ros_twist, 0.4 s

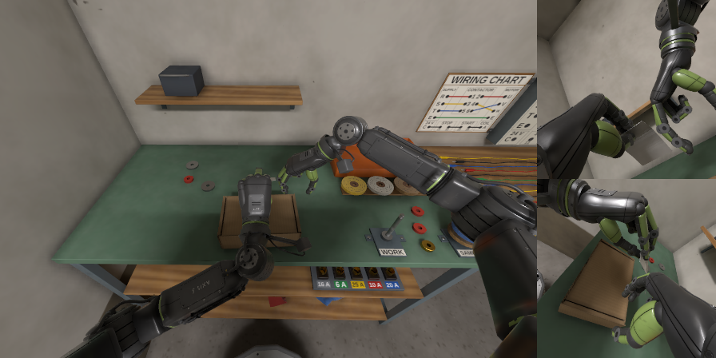R 518 -109 149, -1 0 -100, 18 98 0, 52, tips 15 13 124, 23 80 126, 6 80 125, -10 40 66, -21 40 59. L 507 -7 208, 92 -2 -40, -40 2 -92, 0, tips 15 -38 123, 23 -48 125, 6 -49 125, -10 -42 56, -22 -42 51. Base. Camera 106 -5 594, 72 -3 -69, -5 -100 0

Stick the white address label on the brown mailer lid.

right_twist: {linear: {x: 0.000, y: 0.000, z: 0.000}, angular: {x: 0.00, y: 0.00, z: 0.00}}
right_gripper: {position: 0.052}
right_thumb: {thumb_x: 0.000, thumb_y: 0.000, thumb_z: 0.000}
right_index: {index_x: 0.000, index_y: 0.000, index_z: 0.000}
right_middle: {middle_x: 0.000, middle_y: 0.000, middle_z: 0.000}
right_ring: {ring_x: 0.000, ring_y: 0.000, ring_z: 0.000}
right_little: {little_x: 0.000, little_y: 0.000, little_z: 0.000}
left_twist: {linear: {x: 0.000, y: 0.000, z: -0.003}, angular: {x: 0.00, y: 0.00, z: 0.00}}
left_gripper: {position: 0.000}
left_thumb: {thumb_x: 0.000, thumb_y: 0.000, thumb_z: 0.000}
left_index: {index_x: 0.000, index_y: 0.000, index_z: 0.000}
left_middle: {middle_x: 0.000, middle_y: 0.000, middle_z: 0.000}
left_ring: {ring_x: 0.000, ring_y: 0.000, ring_z: 0.000}
left_little: {little_x: 0.000, little_y: 0.000, little_z: 0.000}
cmd_vel: {linear: {x: 0.000, y: 0.000}, angular: {z: 0.000}}
